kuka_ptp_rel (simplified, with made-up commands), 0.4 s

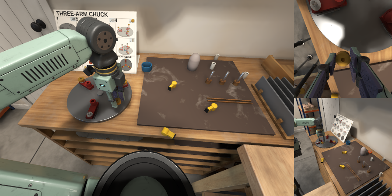R joints -88 109 69 130 62 93 -116, 542 95 952, 0 -1 -100, 93 -36 0, 28. Torso joints 614. Camera 232 -4 1338, 63 -4 -78, -6 -100 0

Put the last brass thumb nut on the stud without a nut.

PTP_REL {A1 -9.10, A2 2.44, A3 1.61, A4 -2.36, A5 -0.54, A6 -1.70, A7 -16.96}
GRIP(19.6)
